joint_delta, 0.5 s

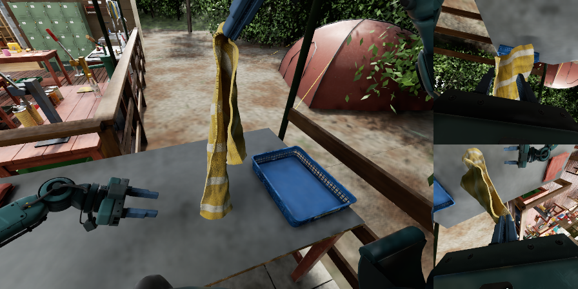R joints 114 45 -60 100 -75 100 -116, 430 -157 1418, 44 37 -82, -8 93 37, 3. L joints 58 47 -77 96 -51 49 -76, 437 53 1016, -9 -88 -46, 100 -9 -1, 48. Torso joints 506. Base. Head -18 38. Camera 111 -26 1447, 75 -24 -62, -31 -95 0

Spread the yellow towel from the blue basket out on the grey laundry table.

R501500500499500500499497 L473424499467519509447500 B500500500
